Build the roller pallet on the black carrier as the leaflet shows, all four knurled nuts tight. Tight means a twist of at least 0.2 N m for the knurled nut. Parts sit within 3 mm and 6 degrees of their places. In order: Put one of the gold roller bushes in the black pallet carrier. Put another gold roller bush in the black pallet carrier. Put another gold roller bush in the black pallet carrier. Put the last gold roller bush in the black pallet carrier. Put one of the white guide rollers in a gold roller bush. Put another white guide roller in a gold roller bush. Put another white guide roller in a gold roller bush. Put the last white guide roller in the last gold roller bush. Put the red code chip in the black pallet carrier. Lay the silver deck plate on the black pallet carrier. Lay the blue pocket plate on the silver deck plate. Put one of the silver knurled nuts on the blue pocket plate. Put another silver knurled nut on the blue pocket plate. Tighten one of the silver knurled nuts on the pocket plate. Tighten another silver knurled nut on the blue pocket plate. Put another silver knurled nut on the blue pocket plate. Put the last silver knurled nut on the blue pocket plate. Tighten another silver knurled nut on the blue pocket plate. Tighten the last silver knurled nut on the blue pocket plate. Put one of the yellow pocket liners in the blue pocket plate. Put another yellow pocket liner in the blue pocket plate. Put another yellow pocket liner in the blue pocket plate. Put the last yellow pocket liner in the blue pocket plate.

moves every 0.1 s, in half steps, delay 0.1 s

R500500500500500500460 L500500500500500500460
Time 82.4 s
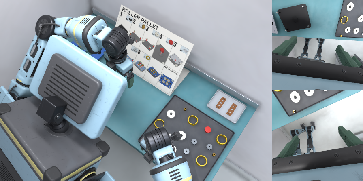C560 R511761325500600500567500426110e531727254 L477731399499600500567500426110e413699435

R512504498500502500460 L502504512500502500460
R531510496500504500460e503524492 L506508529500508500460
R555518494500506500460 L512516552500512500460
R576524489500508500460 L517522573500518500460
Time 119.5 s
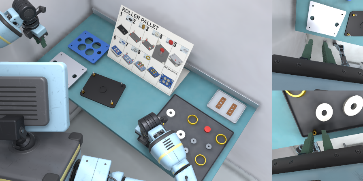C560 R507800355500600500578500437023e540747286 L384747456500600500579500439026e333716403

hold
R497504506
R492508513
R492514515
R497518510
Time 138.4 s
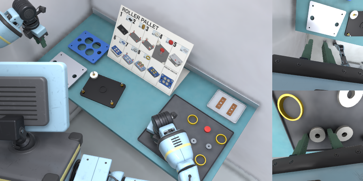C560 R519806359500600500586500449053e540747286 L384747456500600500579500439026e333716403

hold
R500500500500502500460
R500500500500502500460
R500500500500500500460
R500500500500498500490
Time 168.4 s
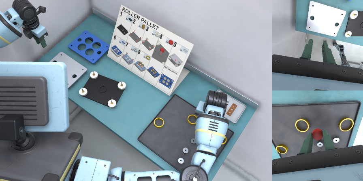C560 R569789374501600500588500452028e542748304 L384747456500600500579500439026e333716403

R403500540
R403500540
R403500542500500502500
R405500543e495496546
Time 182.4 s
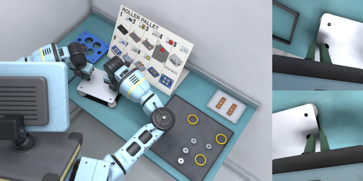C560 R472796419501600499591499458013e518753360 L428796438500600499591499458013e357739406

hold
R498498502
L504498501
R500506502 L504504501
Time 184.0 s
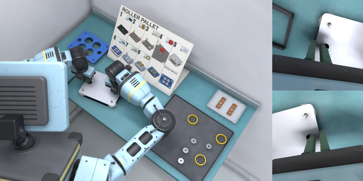C560 R472804419501600499590499457013e518756359 L429803438501600499591499458013e358742406

R496500501
hold
hold
R500498500 L498498500
R500488500 L498488500
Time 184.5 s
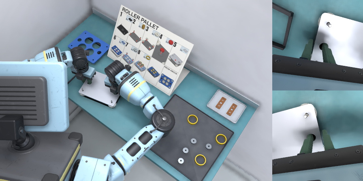C560 R472804419501600499590499457027e518756360 L429803437500600499591500458027e358743406

R500474500 L500472500
R500456498 L500454500
R500442498 L500442500
R500444500 L500444500
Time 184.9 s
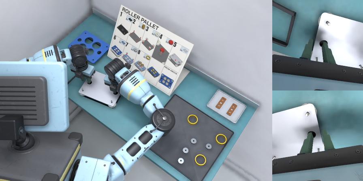C560 R472798419501600499590499457027e518754360 L429797437500600499591500458027e358740406

R500456500 L500456500
R500476500500500500500 L500476500
hold
R500500500
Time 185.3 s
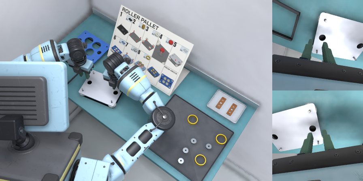C560 R472789419501600499590499457027e517750361 L429788437500600499591500458027e358736405

hold
hold
B502497496
B505491489
L504500501 B509484481
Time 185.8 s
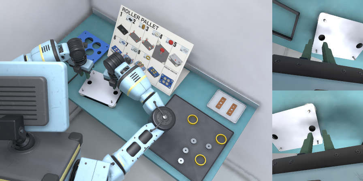C560 R473789419501600499590499457027e518750360 L430788437500600499590500457027e359736406

B512477474
B514472468
B515469464
B516466461
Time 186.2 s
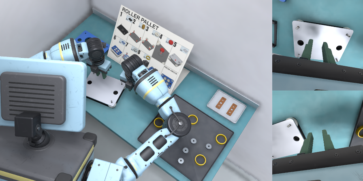C560 R495789415501600499586499449027e532750354 L453788437500600499587500450027e377736410

B517464459
B518464459
B517466460
B516469463
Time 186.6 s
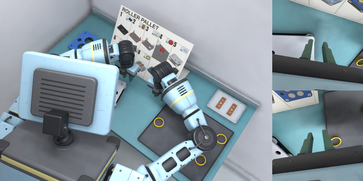C560 R525789405500600499579499439027e554750340 L487788432500600499580500440027e407736415

B514473468
B511478474
B508483480
B505490488
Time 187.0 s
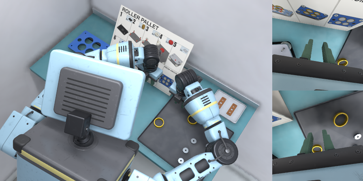C560 R547789396500600499574499432027e571750328 L511788426499600499574500433027e432736417

B502496495
hold
hold
hold
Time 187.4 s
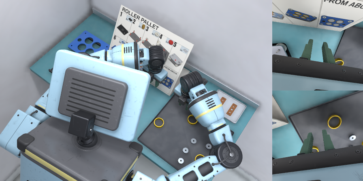C560 R549789394500600499573499431027e575750325 L514788425500600499573500432027e438736417

hold
R500490500500500500509 L482500513500494500521
R498476500e500476502 L461500531500490500500
R496460501500498500500e500460500 L438502549500484500500
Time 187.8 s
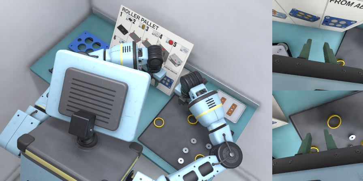C560 R549787394500600499573499431036e575748325 L510788428500600499576500434047e434736419

R492452501500496500500e498450500 L424502562500478500500
R478450501500492500500e493452507 L417502569500476500500
R461454504500486500500e487460516 L415502568500476500500
R445470506500484500500e485472522 L413504568500476500500
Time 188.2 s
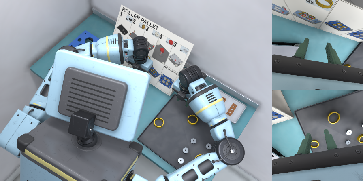C560 R545776395500600499577499436036e573738326 L494788442500600500585500448048e418736427

R434486506500484500500 L413500570500476500500
R432496506500484500500 L415500570500476500500
R432500506500484500500e478480529 L415502568500476502500e436500511
R432500506500484500500 L415502568500476502500e440498507
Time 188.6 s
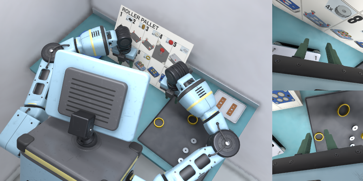C560 R530775397500600500584499446036e569735333 L475789458500600500593500464048e403736431

R430500506500484500500 L415500570500476500500e447500506
R430502506500484502500 L413504570500476500500e447508504
R432498508500484500500 L413502570500474500500e455504503
R432500506500486500500 L413504568500476500500e461504502
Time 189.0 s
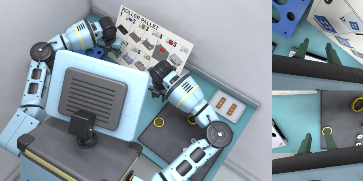C560 R515774399500600500590500456036e563733340 L457789473500600499598500482048e391737432

R432500506500486500500 L415500568500476500500e466504499
R432502506500484500500 L415502568502476502500e474504498
R434500506500484500500 L415504568502476502500e484504500
R443500506500486502500 L417508567500476500500e490506499
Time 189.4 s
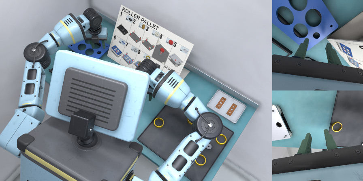C560 R501774400501600500594499467036e555732348 L439789488500600500600500500048e386738432

R453502505500490502500 L424516560500478500500
R465502505500494500500 L449524543502486500500
R475504502 L474532523502494500500
R488502500 L491522509
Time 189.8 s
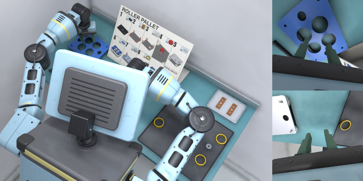C560 R493775401500600500596499472036e551732352 L427794497500600499599500511048e386740432

hold
L500500500
hold
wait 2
R498500500
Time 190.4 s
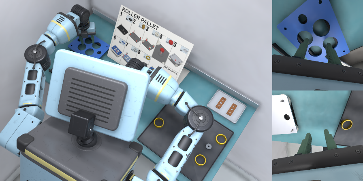C560 R492775401500600500596500472036e550732353 L426795498500600500599500511048e385741432

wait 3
L505510497
L505522493498500502500
L503528494
L502526498
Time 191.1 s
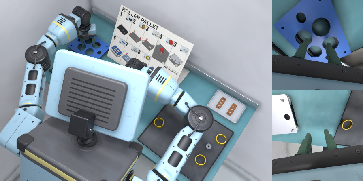C560 R492775401500600500596500472036e549732353 L427798497499600499599501511048e386742432

L500522500
L500516500
L500508500
hold
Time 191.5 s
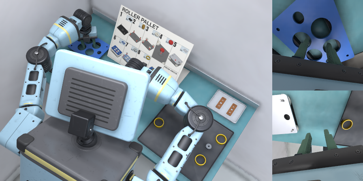C560 R492775401500600500596500472036e549732353 L427803497499600499599501511048e386745432

hold
hold
hold
L498500500
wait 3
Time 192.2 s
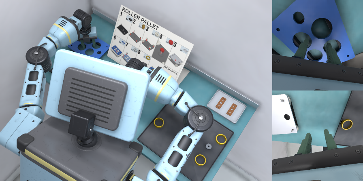C560 R492775401500600500596500472036e549732353 L427803497499600499599501511048e385745432

L500500500500500500460
L500500500500500500460
L500500500500500500461
hold
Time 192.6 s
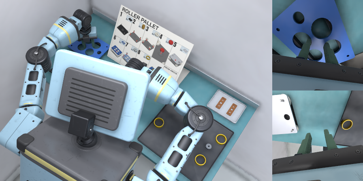C560 R492775401500600500596500472036e549732353 L427803497500600499599501511036e385745432

L500488500
L500468500
R500500500 L495444491
L481428475e456460494
L466440455
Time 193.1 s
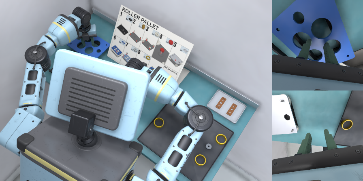C560 R492775401500600500596500472036e549732353 L427797496499600499599501512036e384742432

L453468436
L459490421500498498500
L481496412498494498500
L511496409498492500500e449496478
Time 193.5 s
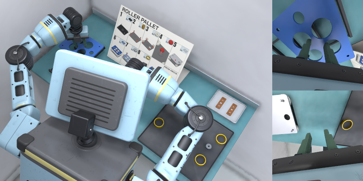C560 R492775401500600500596500472036e549732353 L418789484500600500599500512036e365738428

L539498413498490500500e479492491
L555498417498490500500e496494497
L558498420498488500500e510496503
L558498420500488500500e512492504
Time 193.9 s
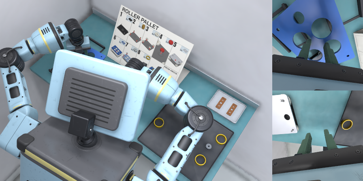C560 R492775401500600500596500472036e549732353 L424789465500600499598500519036e358737425

L558498420500490500500
L558498420498490500500
L556500419498490500500
L556500421500490498500
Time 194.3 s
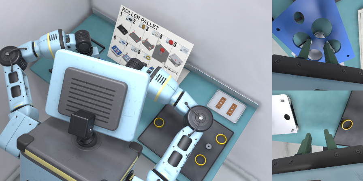C560 R492775401500600500596500472036e549732353 L436789448499600499596501528036e362736427

L554502423500490498500e537488510
L544510436498494500500
L530518460
L515520480
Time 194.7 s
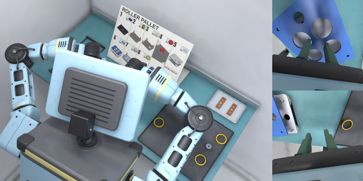C560 R492775401500600500596500472036e549732353 L447790432500600500594500534036e370735429

hold
L500500498
hold
R500500500
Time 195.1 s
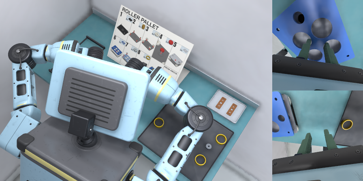C560 R492775401500600500596500472036e549732353 L449793429500600499594500534036e372736430

L500498498500498500500
L503500492
L503502490500500502500
L503506494
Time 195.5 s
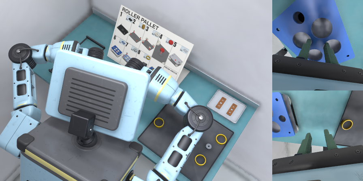C560 R492775401500600500596500472036e549732353 L449793428500600499594501535036e372736430

L500510500
L500512500
L498514500
L500514500
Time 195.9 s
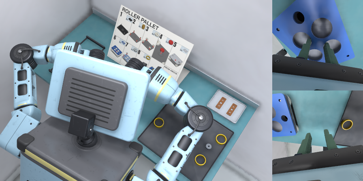C560 R492775401500600500596500472036e549732353 L449797428499600499594501535036e373737430

L500514500
L500514500
L500512498
hold
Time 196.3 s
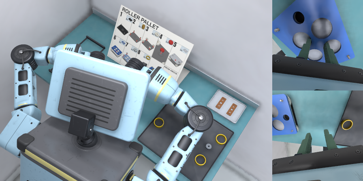C560 R492775401500600500596500472036e549732353 L449800428499600499594501535036e373739430

hold
L500498500
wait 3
L500500500500500500512
hold
hold
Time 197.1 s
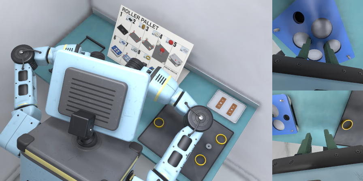C560 R492775401500600500596500472036e549732353 L449800428499600499594501535044e373739430

hold
R505502495 L500492500
R519504479500502500500 L498472500
R540506461500506500500 L501446504
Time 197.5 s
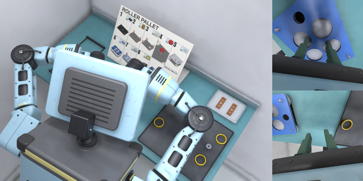C560 R493775400500600500596500471036e550732352 L449798428499600499594501535048e373739430

R559510444500510502500 L510422514
R571514432500512502500 L521408525
R578516427500512500500 L532410543e533458499
R578514425500512500500 L540416556502500500500e547458499
